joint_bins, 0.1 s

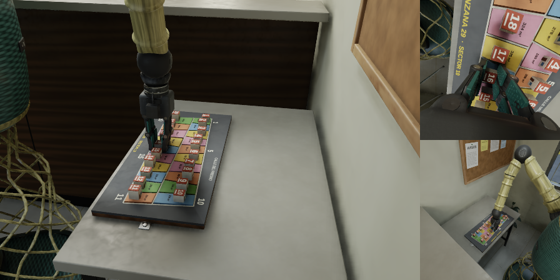R joints 134 20 14 131 -79 -24 6, 539 -203 39, 0 0 -100, 92 -39 0, 23. Torso joints 662. Base. Camera 457 -1090 541, 22 84 -49, 97 -24 1

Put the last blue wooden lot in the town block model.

128 127 128 128 127 129 129 92 128 128 128 128
